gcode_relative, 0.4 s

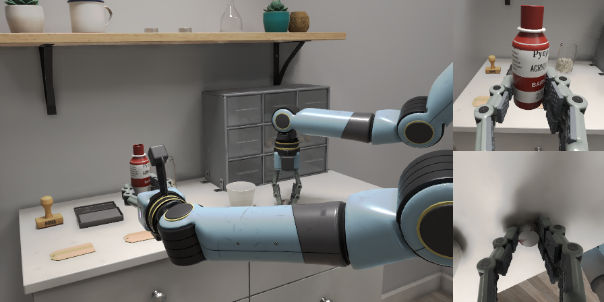R 506 -447 14, 0 0 -100, -98 -21 0, 23. L 708 -24 177, 71 -71 0, -71 -71 -1, 31. Camera 335 610 413, 30 -93 -23, -95 -30 -3

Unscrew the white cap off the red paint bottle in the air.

T1 G91 G1 X0.6 Y-0.4 Z-0.2 A0.0 B0.0 C0.0 S43.3
T2 G91 G1 X0.0 Y0.1 Z0.0 A0.0 B0.0 C0.0 S0.1
